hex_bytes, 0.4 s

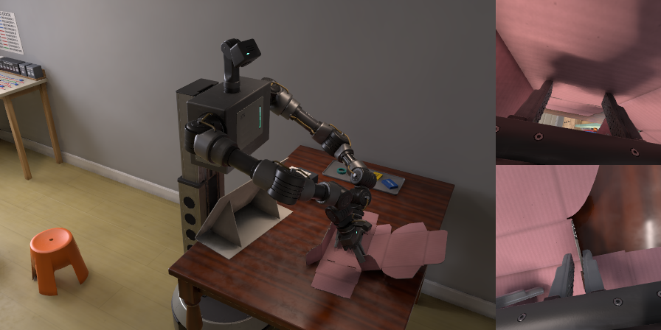R 428 1118 1276, 47 86 -21, -41 0 -91, 14. L 396 1165 1388, -28 73 -62, 91 0 -41, 70. Base. Camera 1184, 0 50 87, 100 -1 0

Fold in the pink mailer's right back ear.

83F7FD81E8037D8802DFD8008008008008008005E1800800800
